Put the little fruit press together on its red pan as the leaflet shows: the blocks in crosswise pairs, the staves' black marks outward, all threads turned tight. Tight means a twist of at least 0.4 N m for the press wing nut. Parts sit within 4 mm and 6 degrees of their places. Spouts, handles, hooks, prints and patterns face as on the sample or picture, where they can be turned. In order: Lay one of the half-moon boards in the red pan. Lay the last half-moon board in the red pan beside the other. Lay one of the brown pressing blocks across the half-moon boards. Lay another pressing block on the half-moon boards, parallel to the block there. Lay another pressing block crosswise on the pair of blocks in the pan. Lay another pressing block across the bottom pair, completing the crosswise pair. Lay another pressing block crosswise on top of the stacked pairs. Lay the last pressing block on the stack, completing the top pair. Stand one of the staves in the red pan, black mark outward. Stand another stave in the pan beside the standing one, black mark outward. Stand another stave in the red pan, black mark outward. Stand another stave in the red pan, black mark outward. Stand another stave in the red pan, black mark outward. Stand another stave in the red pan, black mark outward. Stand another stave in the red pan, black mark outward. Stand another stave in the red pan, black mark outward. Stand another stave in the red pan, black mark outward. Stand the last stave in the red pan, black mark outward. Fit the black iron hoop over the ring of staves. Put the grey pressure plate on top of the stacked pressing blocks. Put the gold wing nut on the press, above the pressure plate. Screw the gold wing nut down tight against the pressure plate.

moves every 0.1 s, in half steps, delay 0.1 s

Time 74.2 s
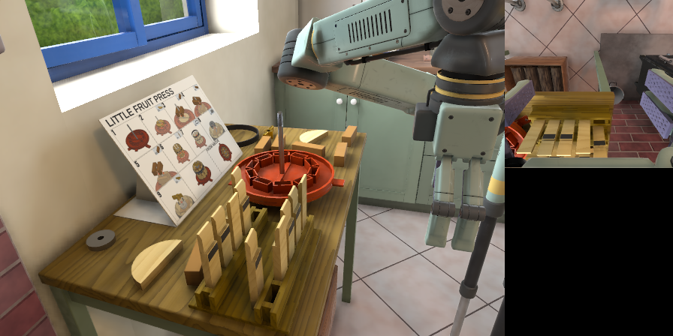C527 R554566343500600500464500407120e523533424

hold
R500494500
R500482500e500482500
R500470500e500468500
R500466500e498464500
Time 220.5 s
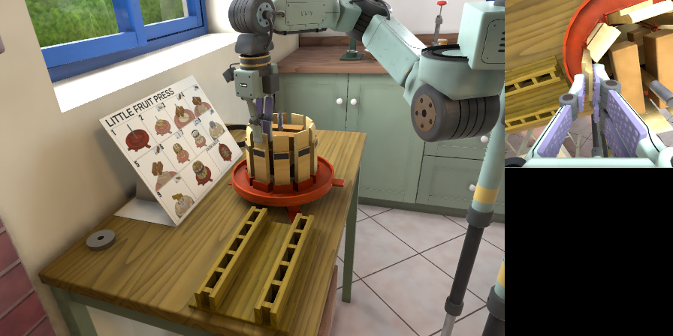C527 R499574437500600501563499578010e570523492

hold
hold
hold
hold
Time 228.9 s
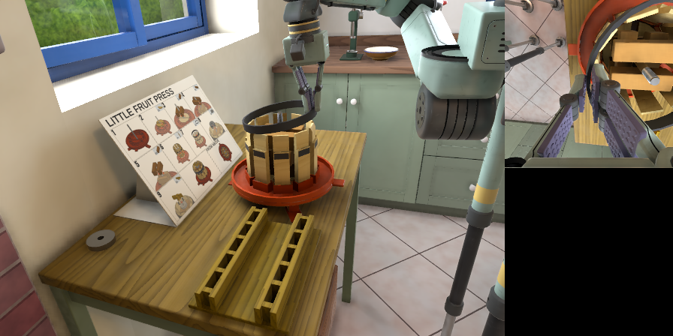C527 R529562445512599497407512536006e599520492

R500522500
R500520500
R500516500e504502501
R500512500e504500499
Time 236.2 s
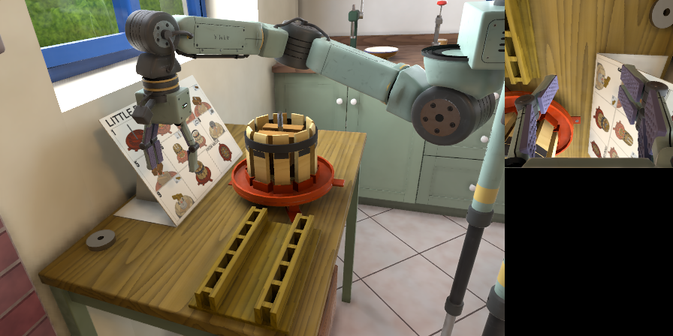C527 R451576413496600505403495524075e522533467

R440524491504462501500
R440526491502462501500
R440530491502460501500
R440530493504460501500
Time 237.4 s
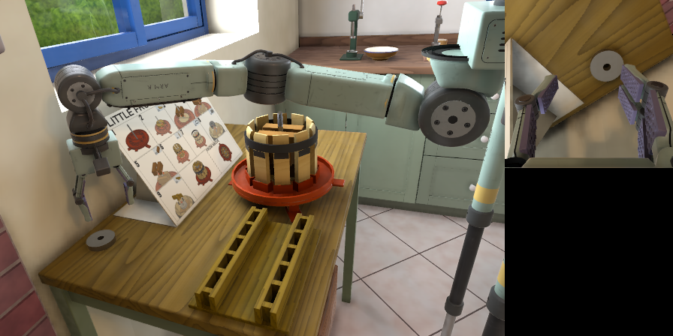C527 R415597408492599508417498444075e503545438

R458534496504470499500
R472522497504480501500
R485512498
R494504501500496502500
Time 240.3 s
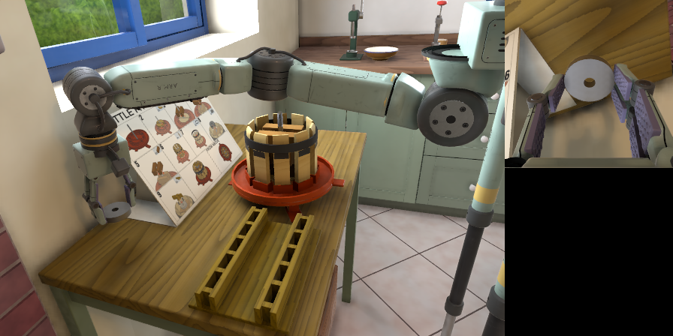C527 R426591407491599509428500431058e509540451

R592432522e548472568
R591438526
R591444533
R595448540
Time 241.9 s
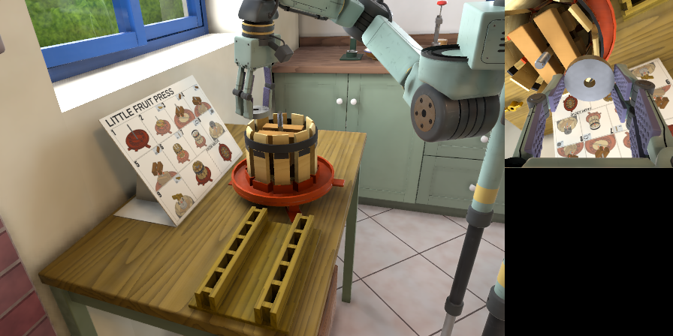C527 R503557445491599509428500431058e578524494

R550504533e567504505
R527512518e551488497
R510510508e528484495
Re510492498
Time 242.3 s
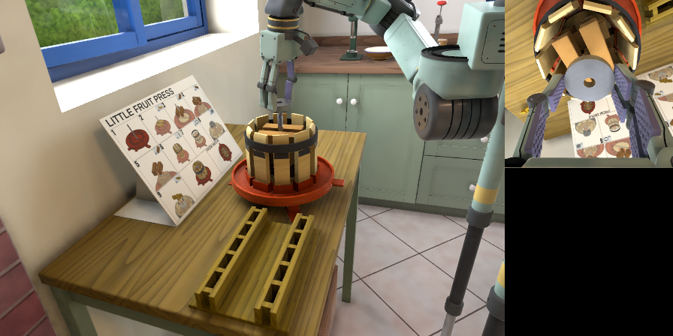C527 R512558452492599509428500431058e589523494

hold
hold
R500506500
R500512500
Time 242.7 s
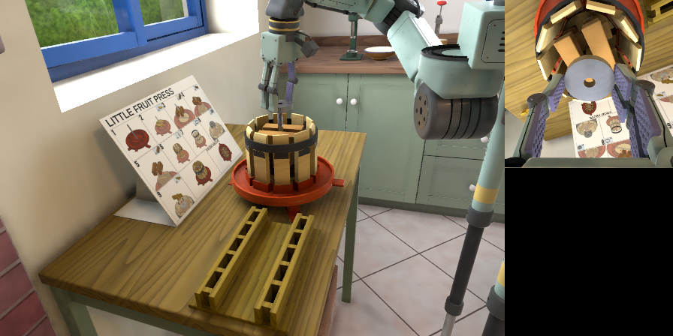C527 R512559452492599509428500431058e590523494

R500516500498500500500
R500516500
R500522500
R500532500
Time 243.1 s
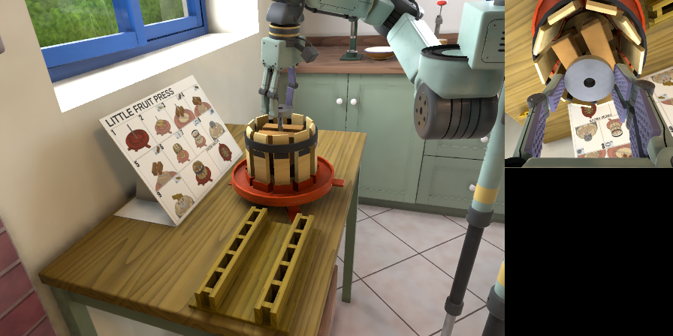C527 R512562452491599508428499431058e590525495

R500538500
R500536500
R500528500
R500516500500500500511
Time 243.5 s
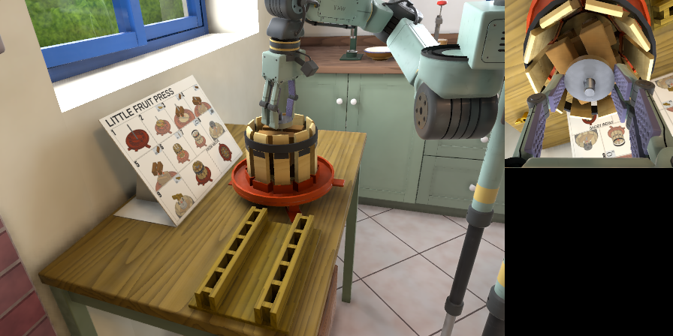C527 R512570452491599508428499431058e590529496

R500506500
hold
hold
hold
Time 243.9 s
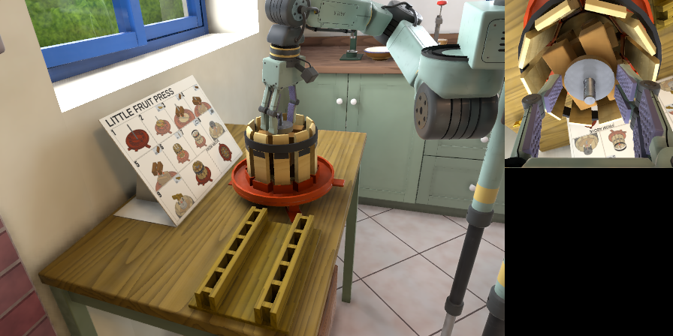C527 R512572452491599508428499431069e590529496

hold
R500478500
R501456504
R497436521500508500500
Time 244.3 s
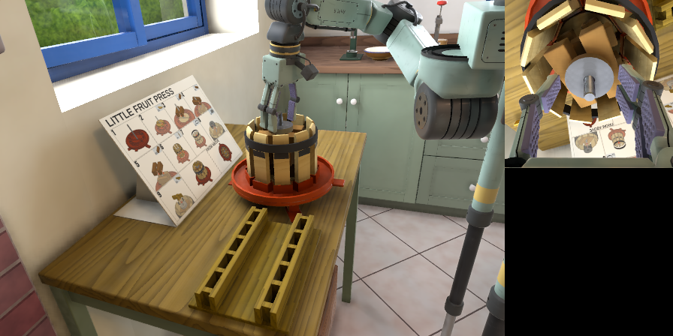C527 R512567452491599508428499431069e590527496

R493438545498518499476
R490462575496528499500
R488494598494534500500e529506501
R491522610494538500500
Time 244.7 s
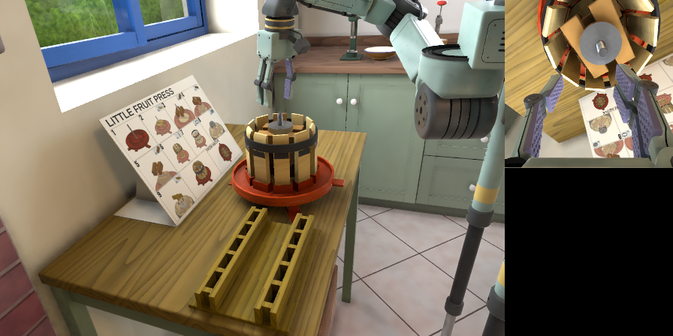C527 R510559466493600507417498445055e594525495

R493536609496538501500
R494544605498538500500
R493548603498538499500
R496550604496538499500
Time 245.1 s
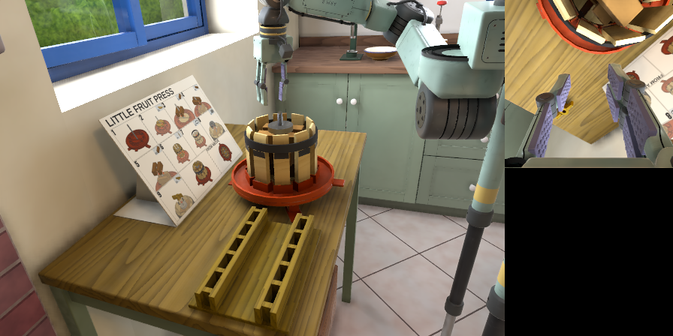C527 R508567487495600504405497469045e597530496

R495552602498538500500
R495552602498538500500
R496552598498538499500
R496554598498538499500
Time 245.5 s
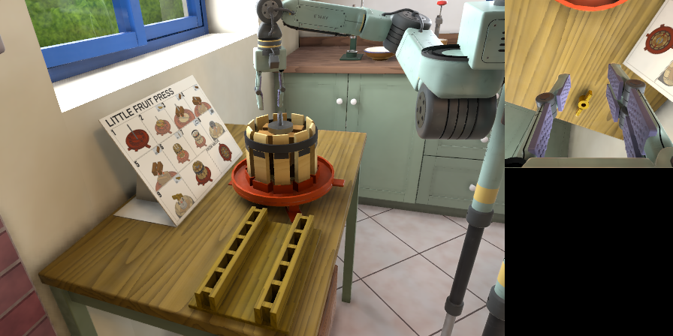C527 R507578508497600502400497496045e597536498

R495556600498538499500
R495556600498536499500
R496556596500536498500
R497556585500534498500
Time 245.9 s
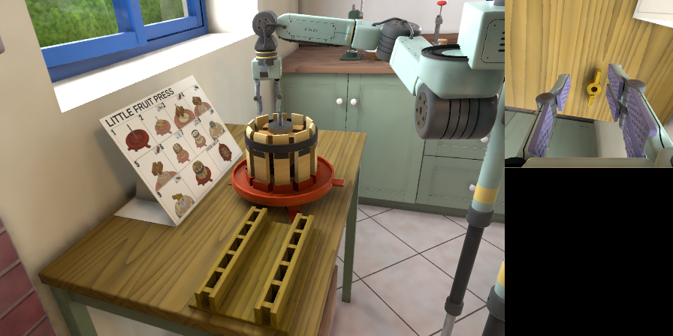C527 R507589529499600500403499522045e592541499

R495554569500528500500
R497544544502518500500
R498534523502512500500
R498518507
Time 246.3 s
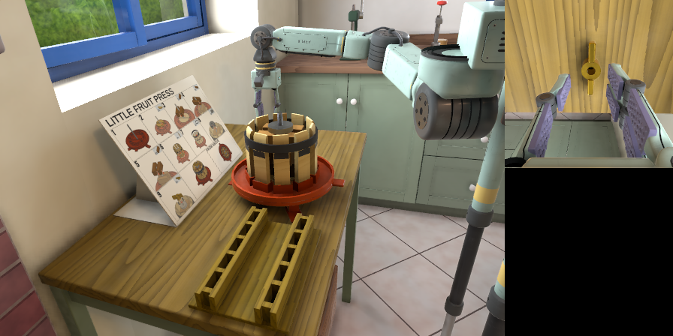C527 R506598539500600499407500537045e587546500

hold
hold
hold
R498518500
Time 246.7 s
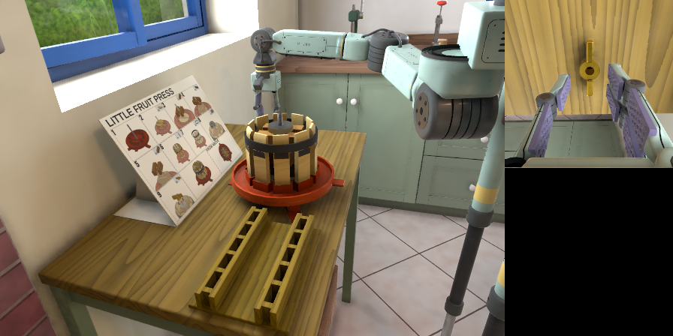C527 R506599539500600500407500538045e587546500

R498536500
R500552500
R500550500
R500544500
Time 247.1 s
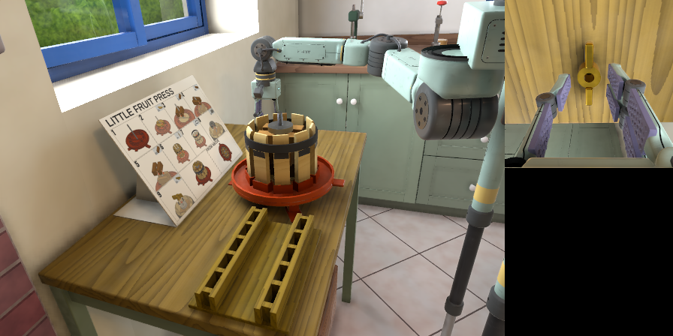C527 R506608539500600500407500538045e588550501

R500532500500500500460
R500520500500500500460
R500510500500500500460
R500504500500500500462
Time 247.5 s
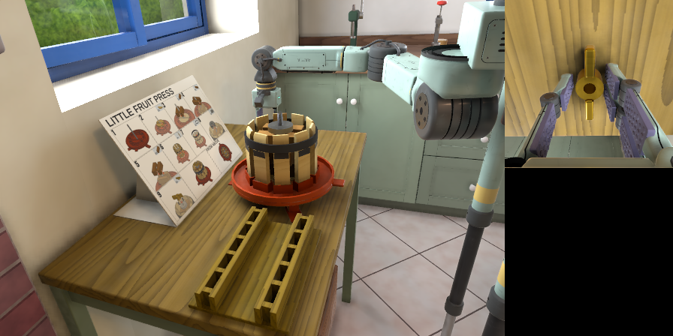C527 R506613539500600500407500538031e588553501

hold
R500500500
hold
hold
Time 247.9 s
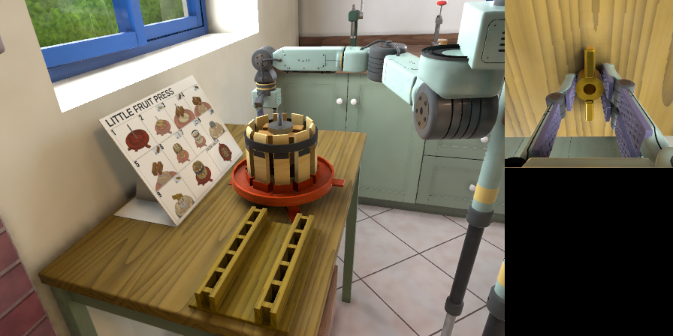C527 R506613539500600500407500538029e588553501

hold
R499480496
R501458487
R501434465
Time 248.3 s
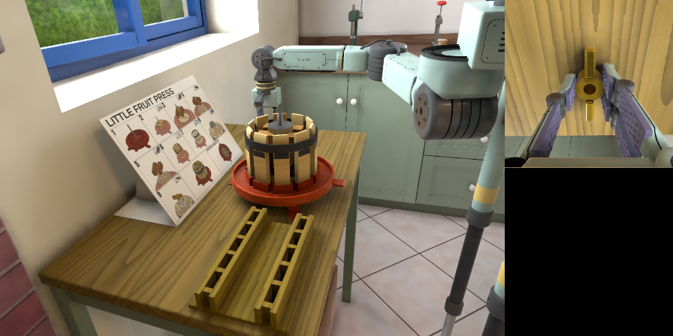C527 R506609539500600500407500538029e588551501

R502420442
R503416429
R503418421
R503422417
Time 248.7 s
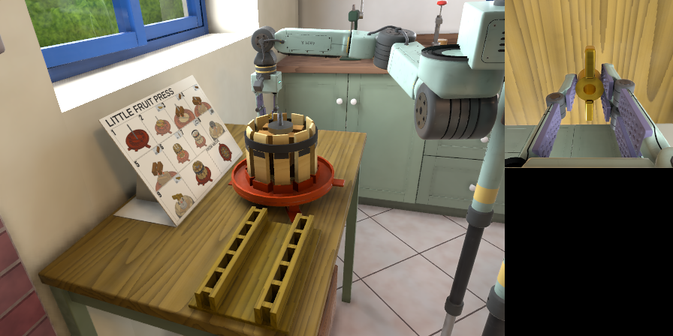C527 R506593525500600500407500538029e593542499

R503426415
R504432412
R505434408
R505436406
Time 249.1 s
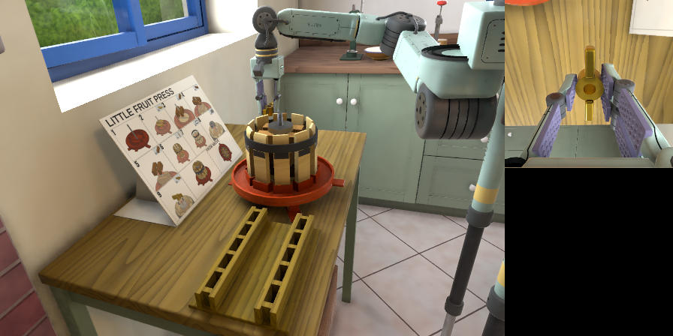C527 R507579507500600500407500538029e596534498

R504440404
R506446403
R508448401
R507452399
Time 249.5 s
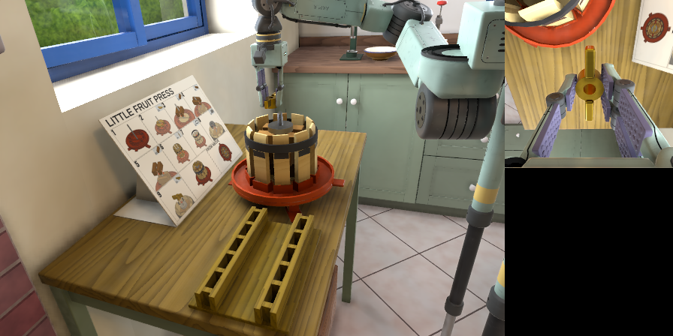C527 R509568487500600501407500538029e597527495

R506456395
R506460393
R507464397
R508470401
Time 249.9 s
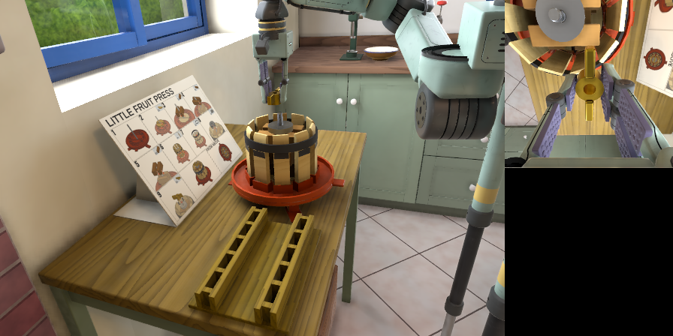C527 R510559466500600501407500538029e594519492

R508480417
R505492439
R503502462
R499504482
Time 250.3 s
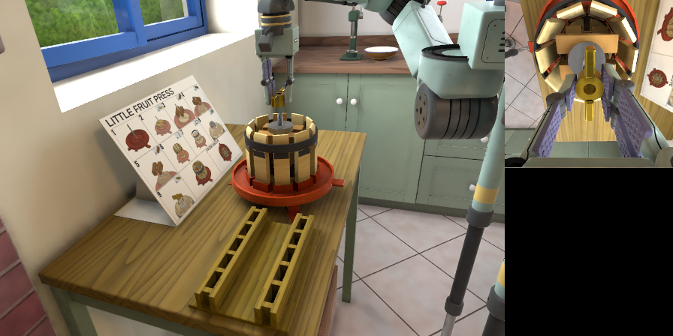C527 R511558453500600500407500538029e591516491

hold
hold
hold
R502508500
R501518498499500502500
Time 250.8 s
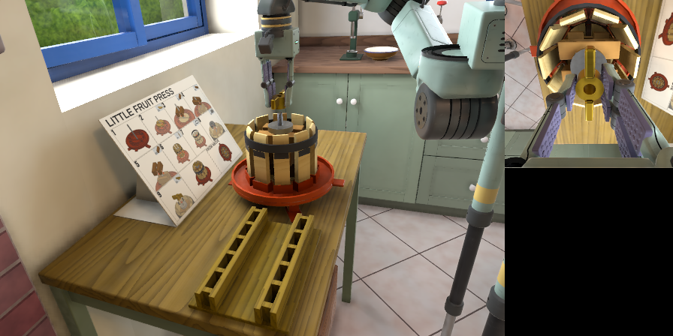C527 R511558452500600500407500538029e591516491

R502522500
R500518500
R500520500
R500522500500508500500
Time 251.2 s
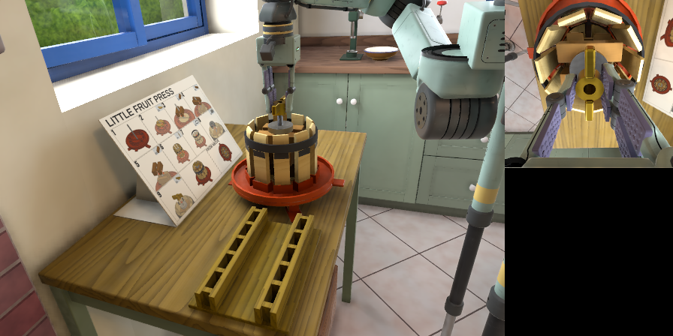C527 R512562452499600499407499538029e592518492

R500514500500546500500e499510504
R498504500500586500500e495512505
R500500500500606500500e500500500
R500500500500612500500e501494498
